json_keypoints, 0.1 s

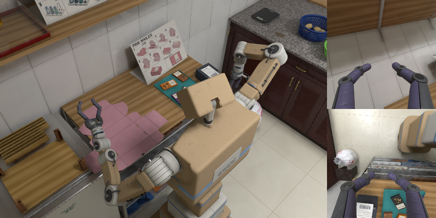R 245 -554 149, 0 0 -100, 0 100 0, 30, tips 0 -24 147, 0 23 147. L 605 245 317, 85 -29 43, -18 -95 -27, 49, tips 0 33 146, 0 -32 146. Base. Camera -455 704 1484, 48 -46 -75, -69 -73 0
{"right": {"points": [245.0, -554.2, 268.7, 244.6, -578.9, 148.6, 244.6, -528.8, 148.8], "thumb": [0.0, -23.8, 146.5], "index": [0.0, 22.9, 146.6]}, "left": {"points": [502.9, 279.5, 265.2, 599.1, 212.2, 307.9, 611.7, 277.5, 326.5], "thumb": [0.0, 33.3, 146.2], "index": [0.0, -32.4, 146.2]}, "base": [0.0, 0.0, 0.000]}

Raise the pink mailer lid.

{"right": {"points": [245.1, -554.2, 268.7, 244.8, -579.2, 148.7, 244.8, -528.6, 148.8], "thumb": [0.0, -24.0, 146.6], "index": [0.0, 23.5, 146.8]}, "left": {"points": [495.5, 281.1, 235.9, 576.1, 185.8, 239.8, 608.9, 239.9, 268.4], "thumb": [0.0, 33.7, 145.6], "index": [0.0, -32.7, 146.2]}, "base": [0.1, 0.2, 0.000]}
